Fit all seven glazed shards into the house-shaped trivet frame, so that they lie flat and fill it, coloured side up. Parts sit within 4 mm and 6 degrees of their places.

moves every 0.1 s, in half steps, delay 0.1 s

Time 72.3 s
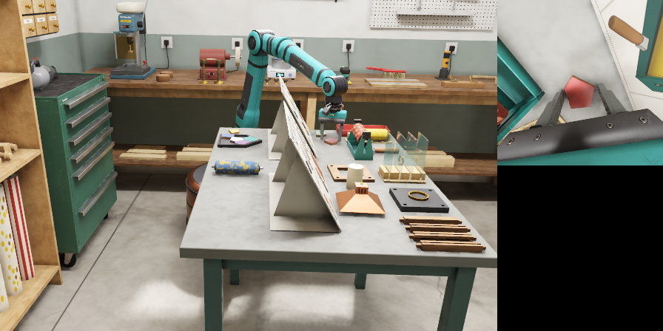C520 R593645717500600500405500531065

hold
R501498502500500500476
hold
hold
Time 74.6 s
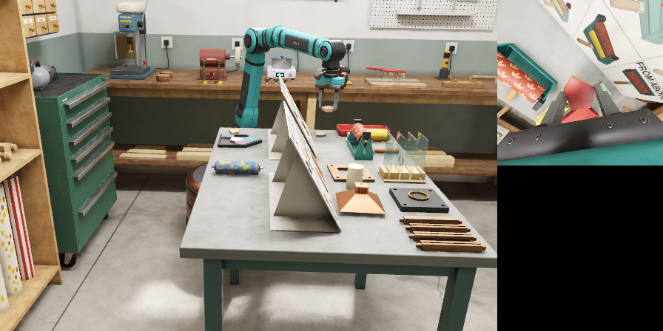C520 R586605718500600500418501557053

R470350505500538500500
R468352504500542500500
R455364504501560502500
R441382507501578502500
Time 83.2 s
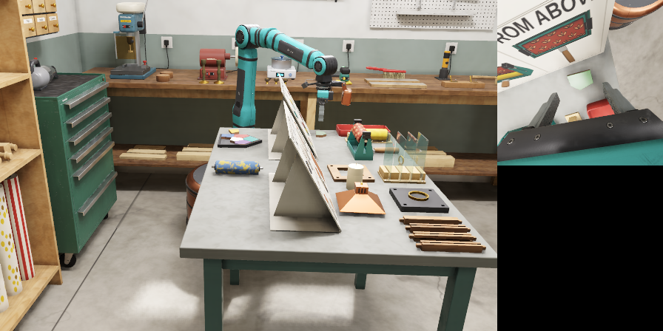C520 R586630746499600500516500599081

R503532503
R501512502
hold
hold
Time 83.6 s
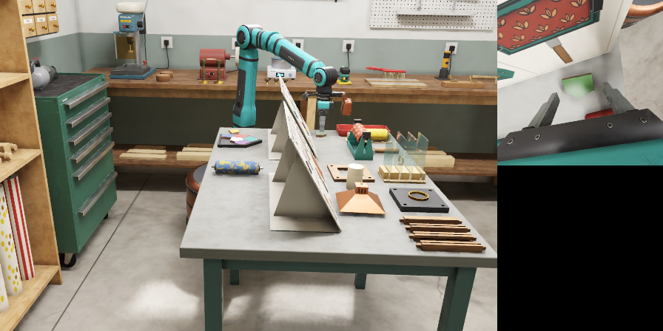C520 R587639746500600500512500599081

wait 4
R498498501
hold
hold
hold
R500510500500500500490
R502522499
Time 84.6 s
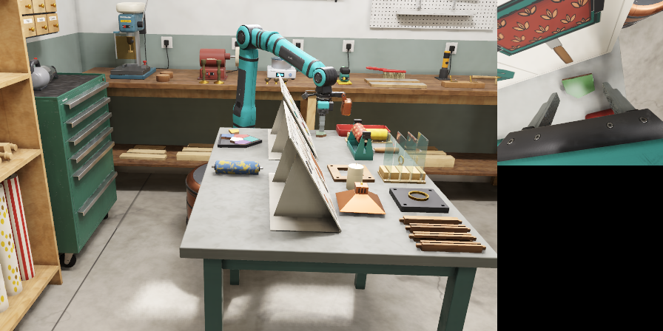C520 R587640746500600500512500599081

R502528499
R502522499
R500512500
hold
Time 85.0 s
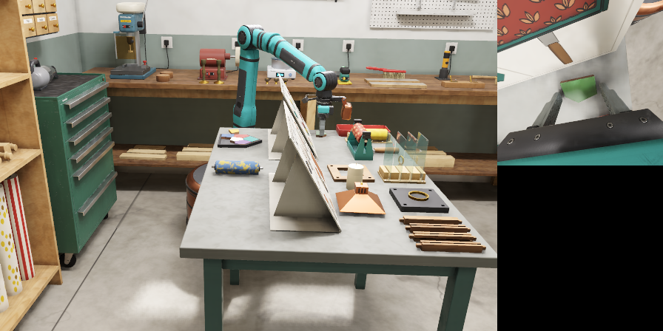C520 R587645745500600500512500599071

hold
R499498503500498500476
hold
hold
hold
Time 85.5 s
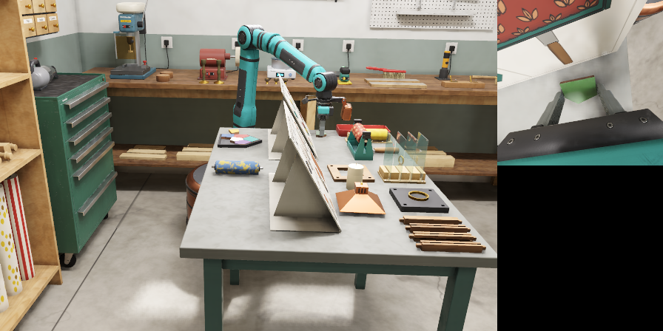C520 R587645745500600500512500599060

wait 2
R498482501
R498466501
R499456503
R501460502
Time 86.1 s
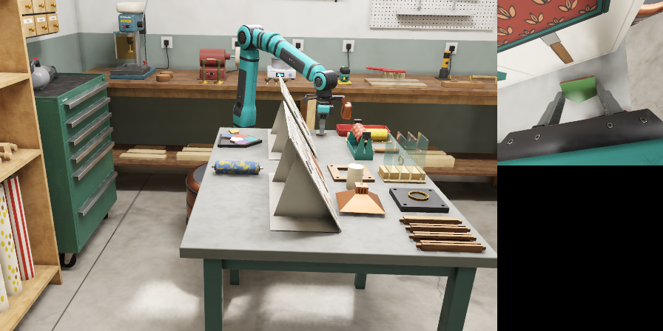C520 R587643745500600500511500599059

R501476502
hold
R498496501
hold
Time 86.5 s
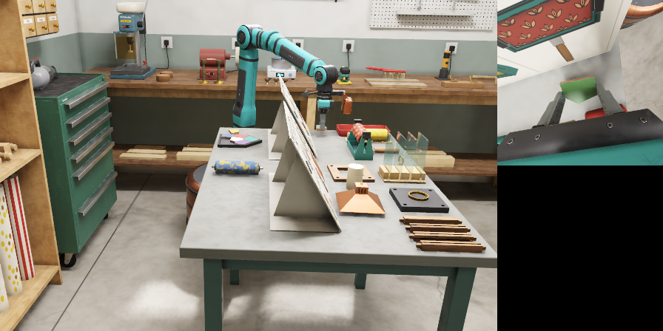C520 R587638745500600500511500599059

hold
R499478517
R500454534500496500500
R498420558498492501500
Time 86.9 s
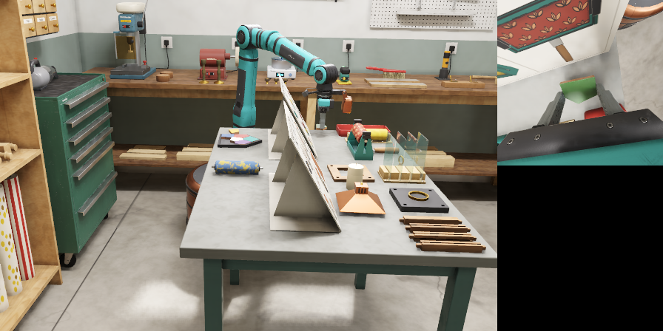C520 R587636747500600500511500599059

R496396571500490500500
R496382583500490500500
R491380587502488499500
R468390588502482499500
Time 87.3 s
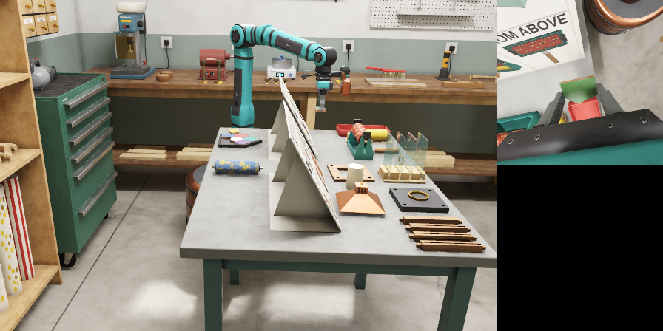C520 R586617760500600499505501600059

R436406588502474499500
R401434578500466500500
R377464567501462502500
R361486558501460502500
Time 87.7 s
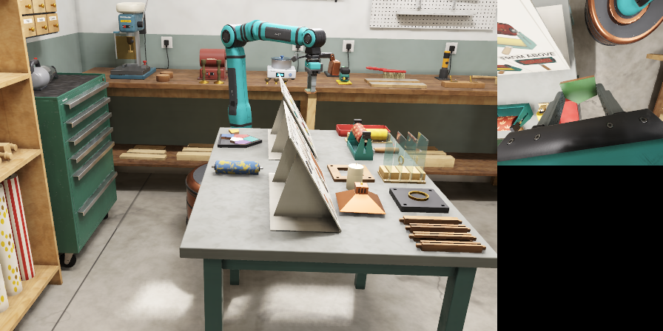C520 R573601776501600499486501599059

R357496553501460502500
R355498552501460502500
R355502547501460502500
R360512535501464502500
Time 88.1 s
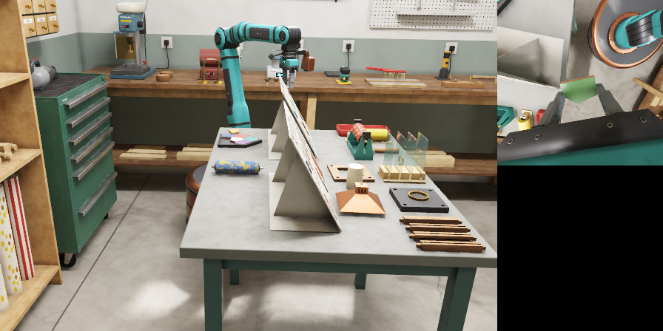C520 R547600786501600500461501592059

R368522520501468502500
R379540495501472504500
R389558469499478504500
R400574446499484504500
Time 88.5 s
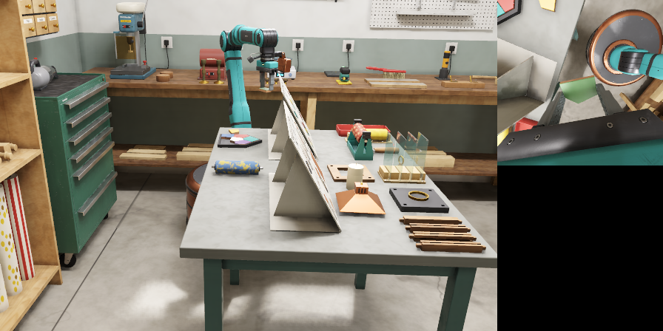C520 R523605788501600500443501582059

R411580434499488503500
R427572438501492502500
R446556450501494502500
R465536469
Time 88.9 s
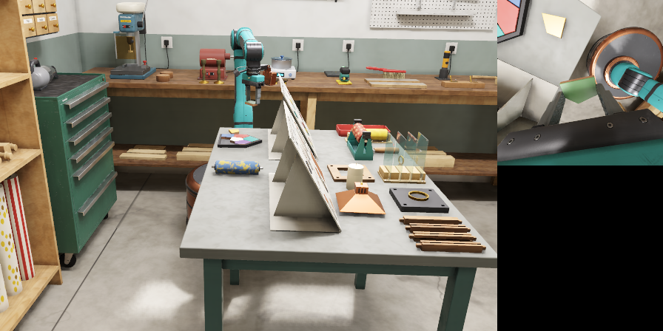C520 R508619777501600500437500577059

hold
R492504496498500501500
hold
hold
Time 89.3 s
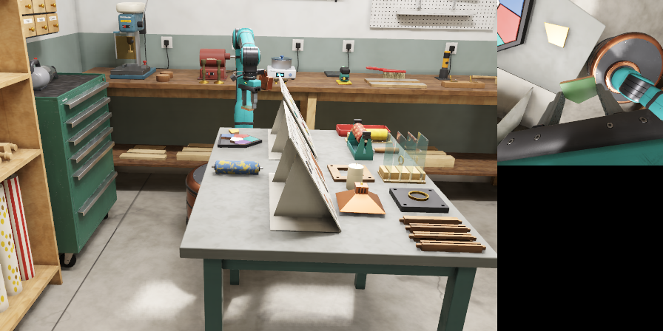C520 R505622774500600500436500577059

hold
B499498502
B494492508
B488482517
B482472526
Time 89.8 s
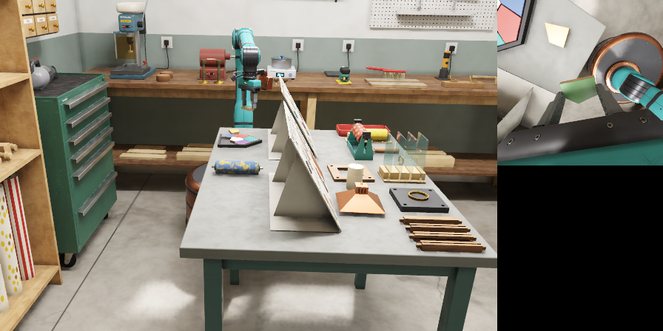C520 R505622774500600500435500576059

B477464534
B473457541
B470450546
B467446550
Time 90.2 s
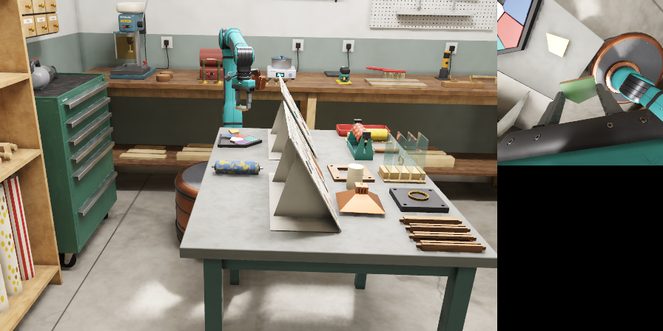C520 R497622772500600500428500569059

B466443553
B465443554
B466444553
B467446550
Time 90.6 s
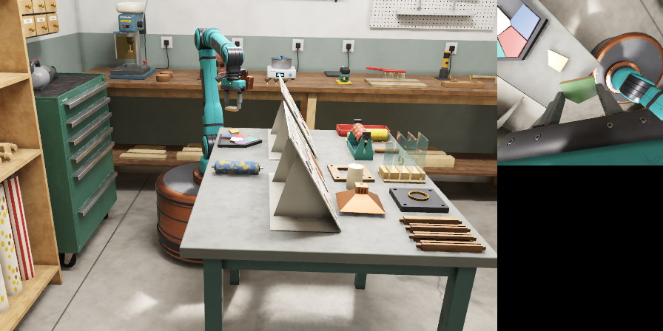C520 R485622768500600500418500557059

B470450546
B473457540
B478465533
B483473526
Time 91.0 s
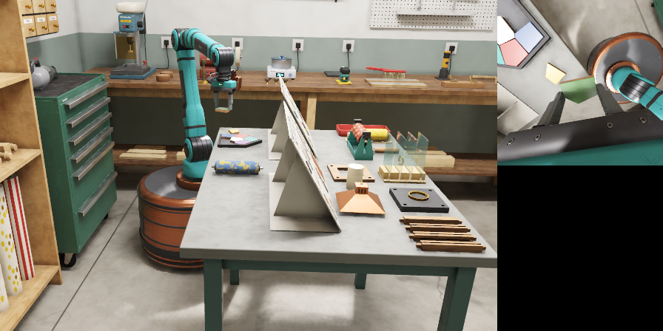C520 R474622762500600500411500546059

B488482518
B494492508
hold
hold
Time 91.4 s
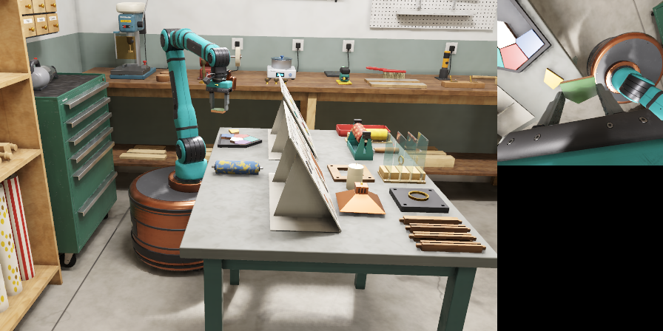C520 R470622760500600500409500540059

hold
hold
R501504479500496500500
R506510454500490500500
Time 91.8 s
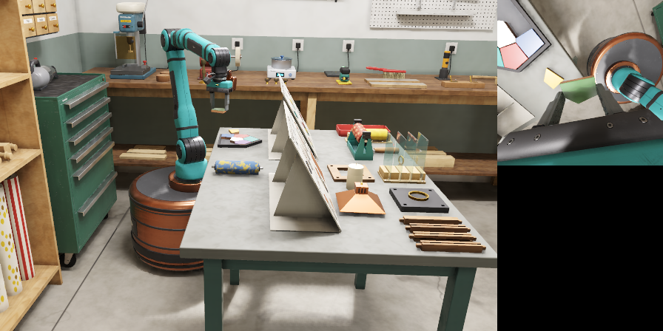C520 R471622760500600500409500541059

R514518420500484500500
R518524395500478500500
R523530377500474500500
R525532370498472501500
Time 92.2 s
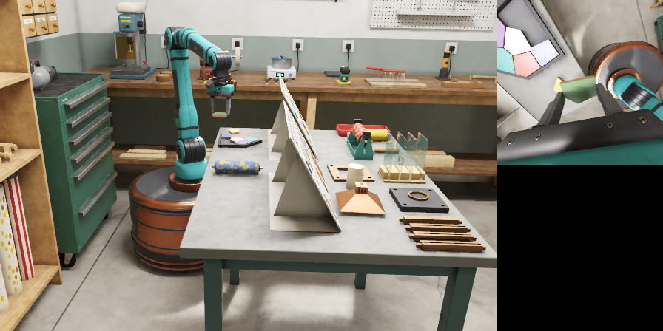C520 R473626747500600500405500532059

R524532368498472501500
R523532371498474501500
R520534376497476499500
R518534389497476499500
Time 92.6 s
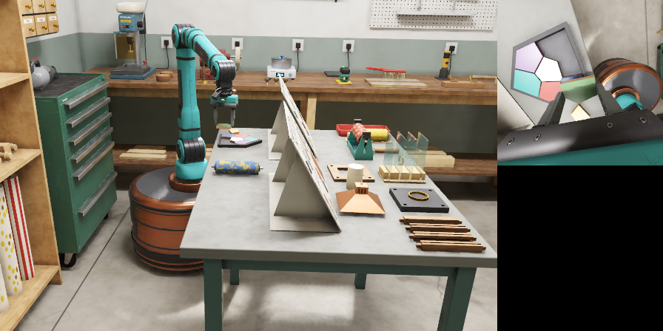C520 R478632722500600501401500514059

R515528417497482499500
R510522446498488501500
R505510475498494501500
R501502491
